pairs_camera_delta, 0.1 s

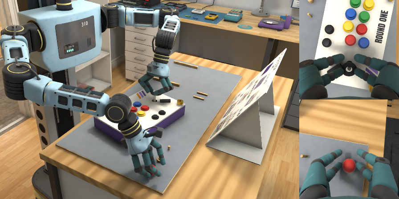R 16 207 898, 47 83 31, -31 48 -82, 33, tips 18 -24 131, 19 26 131, -19 24 131, -19 -25 131. L 13 -15 1154, -21 96 20, -87 -28 41, 17, tips 19 17 109, 19 -17 109, -19 -19 110, -19 19 110. Base. Camera 679, 3 -86 -52

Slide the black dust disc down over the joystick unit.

R: position x=+0 y=+0 z=+0 grip=-13 thumb thumb_x=+0 thumb_y=+8 thumb_z=-2 index index_x=+0 index_y=-12 index_z=-3 middle middle_x=+0 middle_y=-12 middle_z=-3 ring ring_x=+0 ring_y=+12 ring_z=-3 | L: position x=-2 y=+2 z=-1 rotation rx=+0.5 ry=+0.1 rz=-0.1 grip=+1 thumb thumb_x=+0 thumb_y=+0 thumb_z=+0 index index_x=+0 index_y=+0 index_z=+0 middle middle_x=+0 middle_y=+25 middle_z=-23 ring ring_x=+0 ring_y=-24 ring_z=-22 | base forward=+0 left=+0 turn_left=+0.0
